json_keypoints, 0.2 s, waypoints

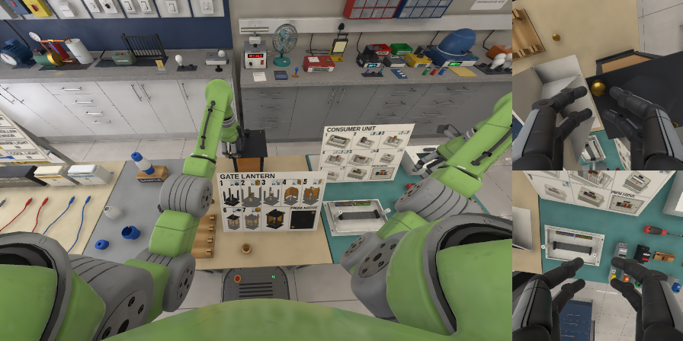R 402 -607 312, 0 1 -100, 19 -98 0, 39, tips 18 -27 147, 18 28 146, -18 28 146, -18 -28 146. L 572 60 253, -4 -10 -99, 95 -30 0, 32, tips 19 25 146, 18 -23 146, -18 -16 144, -18 16 145. Base. Head -2 56. Camera 105 -6 802, 55 -2 -83, -4 -100 0
{"right": {"points": [401.9, -607.9, 432.4, 396.8, -578.2, 312.6, 407.9, -636.2, 312.3], "thumb": [18.4, -27.5, 146.8], "index": [18.4, 27.5, 146.1], "middle": [-18.4, 27.5, 146.3], "ring": [-18.4, -27.9, 146.2]}, "left": {"points": [576.2, 72.4, 372.7, 596.5, 52.2, 253.3, 547.1, 67.8, 253.5], "thumb": [18.7, 24.6, 146.3], "index": [18.4, -23.2, 146.5], "middle": [-18.4, -15.7, 144.3], "ring": [-18.4, 15.9, 144.5]}, "base": [0.0, 0.0, 0.000], "head": [-0.042, 0.980]}

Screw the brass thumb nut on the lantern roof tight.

{"right": {"points": [402.1, -607.8, 432.5, 397.1, -578.0, 312.6, 408.2, -636.4, 312.4], "middle": [-18.4, 27.2, 146.4], "ring": [-18.4, -27.2, 146.4]}, "left": {"points": [577.5, 71.6, 374.8, 606.4, 64.4, 255.6, 554.7, 53.6, 255.4], "thumb": [18.7, 25.4, 146.3], "index": [18.4, -24.5, 146.5], "middle": [-18.4, -22.7, 146.0], "ring": [-18.4, 23.0, 146.1]}, "base": [-0.1, 0.0, 0.000]}
